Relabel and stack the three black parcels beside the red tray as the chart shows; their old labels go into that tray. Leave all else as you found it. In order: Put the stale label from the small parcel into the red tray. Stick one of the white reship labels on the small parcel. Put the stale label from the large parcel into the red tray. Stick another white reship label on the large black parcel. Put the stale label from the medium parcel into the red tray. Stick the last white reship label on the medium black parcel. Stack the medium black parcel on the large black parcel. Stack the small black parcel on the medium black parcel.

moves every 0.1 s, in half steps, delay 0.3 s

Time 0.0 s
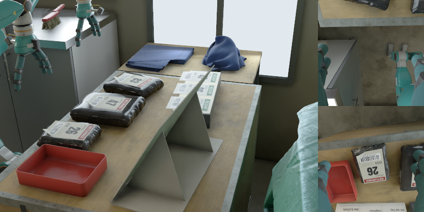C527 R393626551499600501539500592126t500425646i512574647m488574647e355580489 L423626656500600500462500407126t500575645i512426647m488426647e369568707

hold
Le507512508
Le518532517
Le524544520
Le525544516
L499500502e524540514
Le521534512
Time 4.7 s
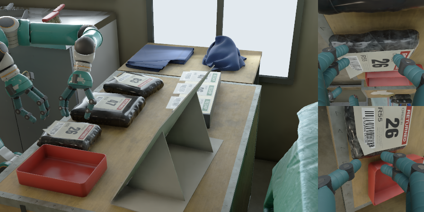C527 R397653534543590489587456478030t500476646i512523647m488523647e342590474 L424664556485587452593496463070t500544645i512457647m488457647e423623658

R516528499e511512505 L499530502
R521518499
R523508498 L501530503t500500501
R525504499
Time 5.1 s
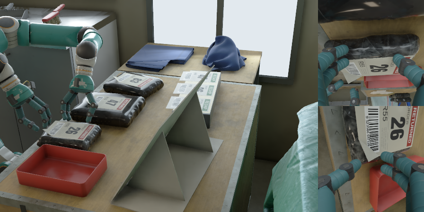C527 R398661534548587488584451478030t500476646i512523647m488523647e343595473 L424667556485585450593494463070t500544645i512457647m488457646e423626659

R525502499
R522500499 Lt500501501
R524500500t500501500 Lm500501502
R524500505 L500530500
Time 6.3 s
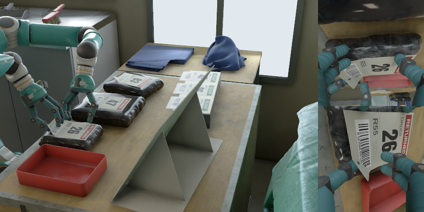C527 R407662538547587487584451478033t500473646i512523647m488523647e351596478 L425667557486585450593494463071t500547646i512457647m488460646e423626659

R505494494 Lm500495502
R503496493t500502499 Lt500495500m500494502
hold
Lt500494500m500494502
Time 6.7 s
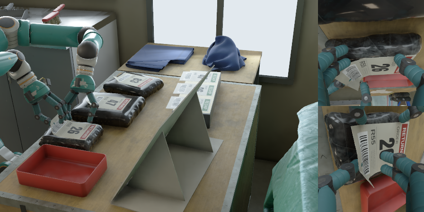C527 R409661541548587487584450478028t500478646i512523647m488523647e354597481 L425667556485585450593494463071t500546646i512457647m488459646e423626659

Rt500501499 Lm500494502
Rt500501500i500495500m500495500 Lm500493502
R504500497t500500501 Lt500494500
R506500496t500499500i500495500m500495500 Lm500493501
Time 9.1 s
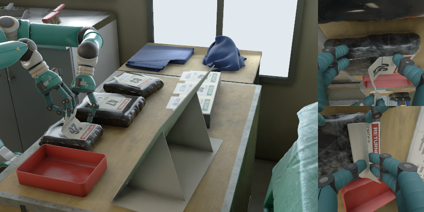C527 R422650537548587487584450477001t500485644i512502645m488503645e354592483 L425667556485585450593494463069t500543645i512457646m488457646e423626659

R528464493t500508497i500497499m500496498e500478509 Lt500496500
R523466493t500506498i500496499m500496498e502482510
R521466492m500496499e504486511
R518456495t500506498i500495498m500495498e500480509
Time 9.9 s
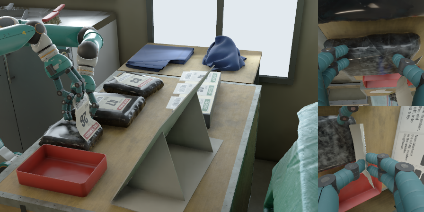C527 R432637535548587487584450477000t500485644i512499645m488500645e355586486 L425667556485585450593494463069t500543645i512457646m488457646e423626659

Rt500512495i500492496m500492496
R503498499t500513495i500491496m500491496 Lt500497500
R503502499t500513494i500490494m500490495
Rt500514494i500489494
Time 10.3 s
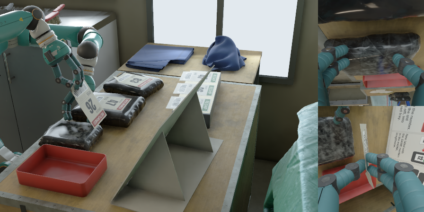C527 R432625534548587487584450477000t500486644i512499645m488499645e354582488 L425666556485585450593494463069t500543646i512457646m488457647e423626659

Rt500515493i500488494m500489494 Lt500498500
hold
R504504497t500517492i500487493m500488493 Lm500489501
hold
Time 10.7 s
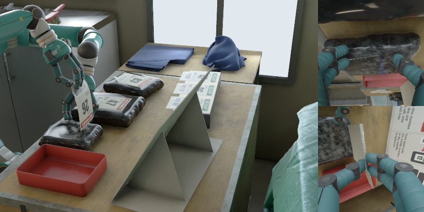C527 R432625534548587487584450477000t500486644i512499645m488499645e355582488 L425666556485585450593494463069t500543646i512457646m488457647e423626659

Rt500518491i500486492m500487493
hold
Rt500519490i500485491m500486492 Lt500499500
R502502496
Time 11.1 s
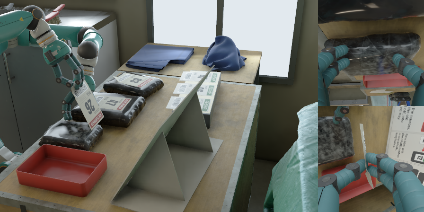C527 R433626534548587487584450477000t500487644i512498645m488499645e355582488 L425666556485585450593494463069t500543646i512457646m488457647e423626659

R500502482t500521490i500484491m500485492 Lm500489500
R498502466
R496504443500502500500t500522489i500483490m500483491 Lm500489500
R495506422t500523488i500482489m500483490 Lt500499500
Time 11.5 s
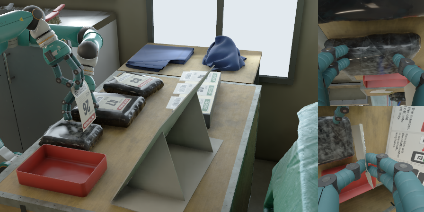C527 R433626534548587487584450477000t500487644i512498645m488499645e355582488 L425666556485585450593494463069t500544646i512457646m488457647e423626659

R493506408499504502500e455506459 L492530503506502501500m500489501
R491504403t500524487i500481488m500482489e451506459
R491504403500504500500e450508461
R491506403500504500500t500525485i500480487m500481488 Lm500488501
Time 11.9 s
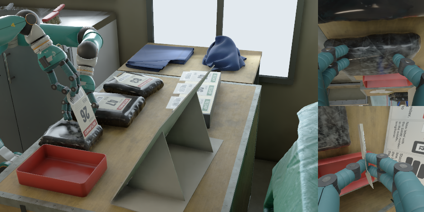C527 R432626523548587487583450477000t500487644i512498645m488499645e349584481 L425667556485585450593494463070t500544645i512457646m488457646e423626659

R491506407
R493504417500502500500 L495530502
R496504438500502500500t500521489i500483490m500484491
R498502457t500517492i500486492m500487493 Lm500488501
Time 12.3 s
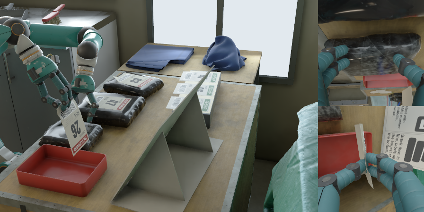C527 R429627500547587485583450474000t500487644i512498645m488499645e339586473 L425667556485585450593494463070t500544645i512457646m488458646e423626659

R499502478499502502500
hold
Lm500488501
hold
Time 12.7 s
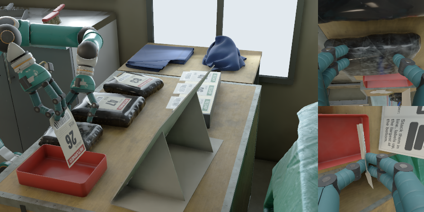C527 R428627488547587485583450473000t500487644i512498645m488499645e333588469 L425667556485585450593494463070t500544645i512457646m488457646e423626659

R503504499
R505516498 Lt500499501
R510532498
R513546495e504508500
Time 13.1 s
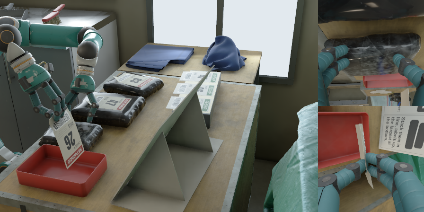C527 R427627487547587484583450473000t500487644i512498645m488499645e333588469 L425667556485585450593494463070t500544645i512457646m488457646e423626659

R516554494501500498500e505514498
R518554495 Lm500488501
R517556497
R510554498501500503500 Lt500500501
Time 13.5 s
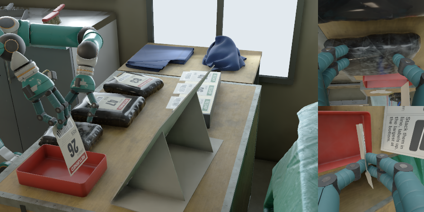C527 R429633487547587484583451473000t500487644i512498645m488499645e334590469 L425667556485585450593494463069t500544646i512457646m488457646e423626659

R501550498502500505500
R496540500503500508500 Lt500501500
R492532503502500510500
R494518504
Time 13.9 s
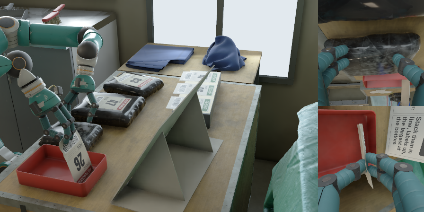C527 R432646487546587485583451472000t500487644i512498645m488499645e336594469 L425666556485585450593494463069t500543646i512457646m488457646e423626659

R497508501501500503500
hold
Lm500487501
R500502500t500514493i500488493m500489494
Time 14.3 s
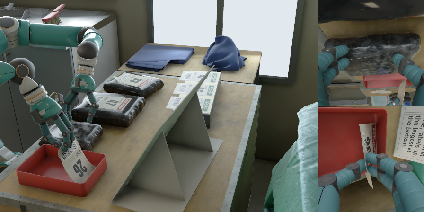C527 R430651487542590486585455472000t500487644i512498645m488499645e337597469 L425667556485585450593494463070t500544645i512457646m488457646e423626659

R488506503503500508500t500505498i500495498m500496498
R474514508506500516500t500499500i500501500m500501500
R467526509509500524500t500498500i500502500m500502500
R464538510511500529500t500497500i500503500m500503500e513504506
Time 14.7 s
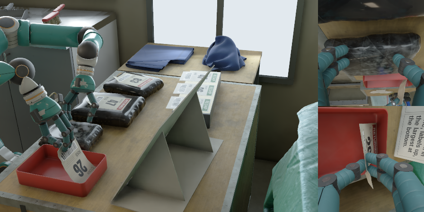C527 R430651487542590486585456472000t500487644i512498645m488499645e337597469 L425667556485585450593494463070t500544645i512457646m488457647e423626659

R469546510510500531500t500496500i500504500m500504500e522508510
R476548509510500531500t500487501i500519501m500519501e527514513
R482550505510500531500t500476500i500526501m500526501e532516517
R488548503510500531500t500466499i500530501m500531501 Lt500501501
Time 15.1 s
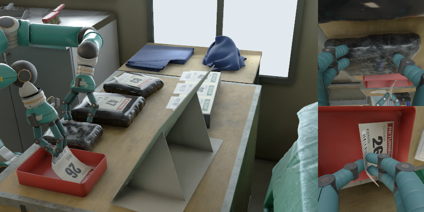C527 R421657490524597492592475469000t500484645i512501645m488501645e338597469 L425667556485585450593494463070t500544645i512457646m488457647e423626659

R489544504511500532500t500461496i500530501m500530501
R492540503511500532500t500463494i500528500m500527500
R497538501510500531500t500471494i500519500
R500532500509500528500t500490498
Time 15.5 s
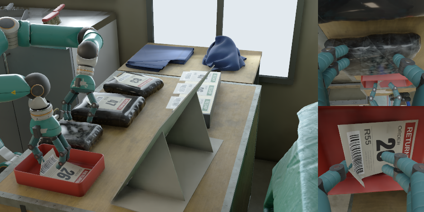C527 R417667491501600499595499469057t500455645i512529646m488530647e344601472 L425667556485585450593494463070t500544646i512457646m488457647e423626659

R505520498506500520500t500512504 Lm500486501
R505518498503500512500t500521506
R506524496t500519504m500503500 Lt500501500
R506526496i500504500m500504500
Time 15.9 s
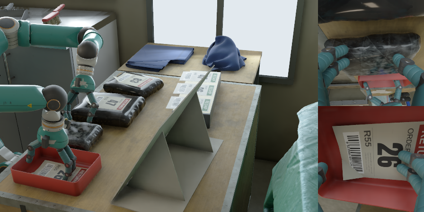C527 R416673492481598507593521469109t500424640i512550646m488550647e354606479 L425666556485585450593494463070t500544646i512457646m488457647e423626659

R506528496m500507500 Lm500485500
R506528496i500508501m500509501
R504526497501500503500i500511501m500511501
R498526499i500513501m500514501 Lm500485500
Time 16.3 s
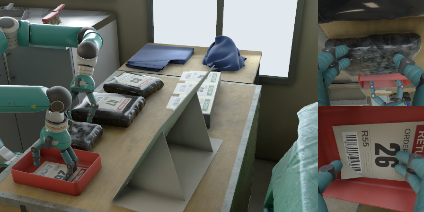C527 R417673491479598507593522469083t500446645i512546646m488546646e357608482 L425666556485585450593494463070t500545646i512457646m488458647e423626659

R496526500501498503500i500516500m500516500 Lm500485500
R496524500i500516500m500517500
R496524500500500504500i500517500m500518499
R498524499500500504500i500516499m500517499 Lt500499500
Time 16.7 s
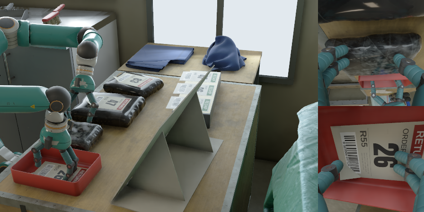C527 R417673491481598507593520469081t500446645i512545646m488545646e356608481 L425667556485585450593495463071t500545646i512457646m488457647e423626659

R498526499i500515499m500516499
R496526498502500505500i500514499 Lm500487500
R495524497500500504500 Lm500488500
R495524497500498504500
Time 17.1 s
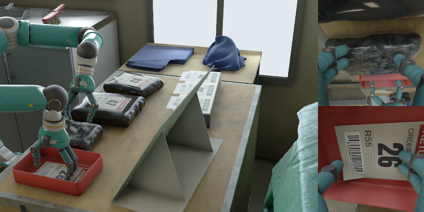C527 R417673492483598506593518469089t500447645i512552646m488553646e354607480 L425667556485585450593494463072t500545646i512457646m488455647e423626659

R495524497i500507499m500507499
R494524499502500505500i500504500m500503500 Lt500499500m500490501
R494522499i500501500m500500501 Lm500491501
R494522499502500505500i500499501m500498501 Lt500498500m500492501
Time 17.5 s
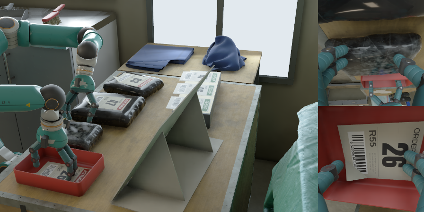C527 R416673492485599505594516469095t500447645i512559646m488560646e353607478 L425667556485585450593494463072t500545645i512457646m488454646e423626659

R496520498501500507500i500496501m500495501
R496520498i500494501m500493501 Lm500493501
Ri500493501m500491501
Ri500491501m500490501 Lm500494501
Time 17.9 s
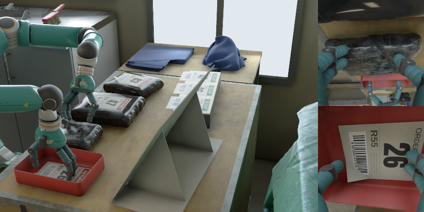C527 R415674492487599505594514469098t500447645i512562646m488562646e351606477 L425667556485585450593495463072t500545645i512457646m488454646e423626659

Ri500490502m500488501 Lm500495501
Ri500489502m500488502
Ri500489502m500489502 Lm500496502
Ri500489502 Lt500497501
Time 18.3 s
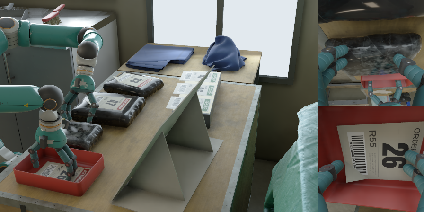C527 R416674492487599505594514469095t500447645i512559645m488559645e351606477 L425667556485585450593495463072t500545645i512457646m488454646e423626659

Ri500490502m500494501 Lm500497502
Lm500497501
Ri500492501m500497500 Lt500496500i500502500m500499500
Ri500493501m500499500 Lt500492499i500505500m500504499
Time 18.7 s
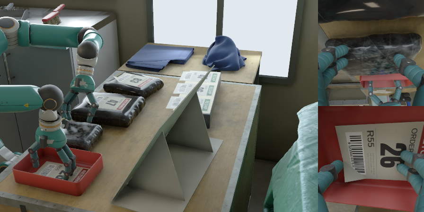C527 R415673492487599505594514469088t500447645i512553646m488550647e351607477 L425666556484585450593495463072t500545645i512457646m488455647e423626659

R496514498t500505500i500493500m500494500 L496524503t500485498i500511499m500511499
R502496496t500506500i500494500m500495500 L496504503t500473495i500519497m500520498
R507472494m500496500 L498476504504502500500t500465491i500524495m500527496
R509438495t500503500i500495500e509468513 L502442505504506497500t500469490i500523495m500525495
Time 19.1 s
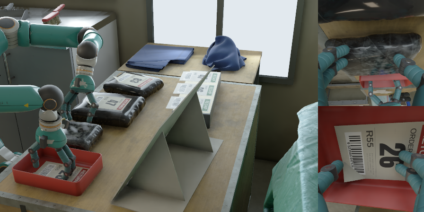C527 R416673492486599505594515469086t500447645i512551647m488547647e351607477 L425667556485585450593494463070t500544645i512460646m488455646e423626659

R502418501502494501500t500502500e501456507 L515424511503516488500t500479493i500520495m500521495
R499426506504484497500t500503500 L528444520505528480500t500513508i500494505m500495504
R497466505504486497500t500499500m500499500 L521480517505522485500m500491505
R501490503501494498500t500505500i500495500m500495500 L508494506501508494500
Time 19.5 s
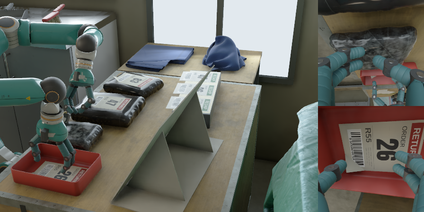C527 R417664491484598506594517470074t500453645i512544646m488543647e353604479 L425658557485587453591493459006t500508636i512486641m488483642e423623658

Rt500502500i500499500m500500499
Ri500501500m500501500 L500502500
R499498502501494498500 L506498505502506496500
R499496506504480495500 L518498513503516488500
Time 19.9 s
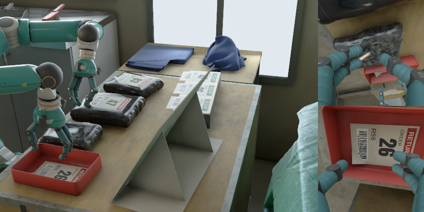C527 R416657492485599506596516477071t500454645i512542646m488542647e352599479 L429654560488589456585486448027t500522645i512479646m488478646e424618658

R499494513509464491500 L534496522504530478500
R497494521512448488500 L549496536507544466500
R496492522514436484500 L559492543510554460500
R495490524515430483500 L566492549512558457500
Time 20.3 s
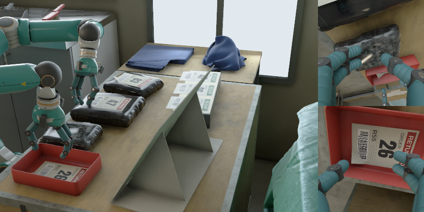C527 R416657493487599507598514488070t500456645i512543646m488543647e351599478 L432653562489590458579482441030t500524645i512477647m488477646e424618658

R497490525515428483500e482500487 L566492549512562455500
R497490525515428483500e485500489 L567494549511562454500
R497488525516426481500e488508488 L567494549512562455500
R495490524515426483500e489510490 L567494549514562456500
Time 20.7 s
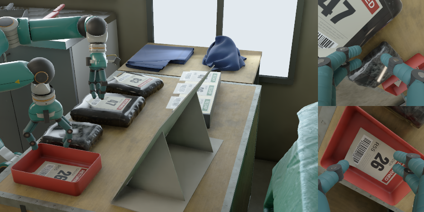C527 R416655498494599512594501535070t500456645i512543646m488543647e348600475 L445652572502594467542469414030t500524645i512477647m488477646e423614660

R497494525513428482500e493508492 L566494549518562458500
R499494526512428479500e493508492 L567496549520562458500
R497494525511428476500 L567498549523564460500
R496498522507428475500 L566500549528562464500
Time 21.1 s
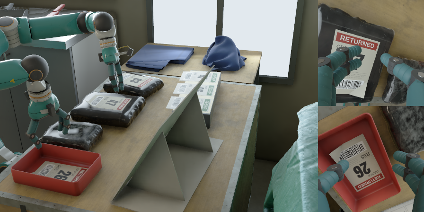C527 R415652504499598521560484578070t500456645i512543646m488543647e345601473 L460650582518594471488473404030t500524645i512477647m488477646e422612666

R496500522507428472500 L565500546531560466500
R498502523505430471500 L563502545536560466500
R496502522504430469500e487514490 L563502545539560465500
R496504522504430469500e483508490 L563502545538560467500e493486514
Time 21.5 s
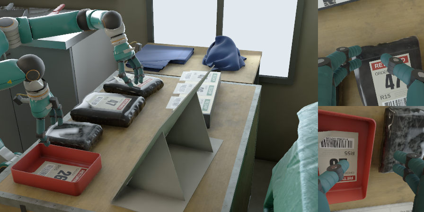C527 R414651509503596529508471595070t500456645i512543646m488543647e343603471 L475650593532592477442500419030t500524645i512477647m488477646e421610671

R497504521505432467500 L561504544540558468500e493488514
R499502522505432467500 L563500545539558465500
R496508522502430468500 L558510545540556468500
R498502523503430466500 L557502543536552471500
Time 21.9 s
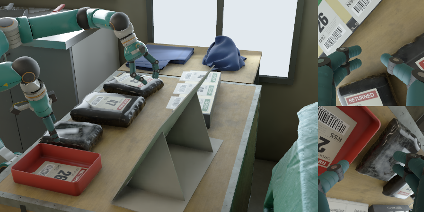C527 R414651514509593535453473584070t500456645i512543646m488543647e340606469 L489650603546588485417536456030t500524645i512477647m488477646e420609673

R497504521504434469500 L547504536530544474500
R498504519503438470500e496516498 L533502524520532481500
R499504517503448475500e500510500 L519502516511518490500
R499502513502462481500
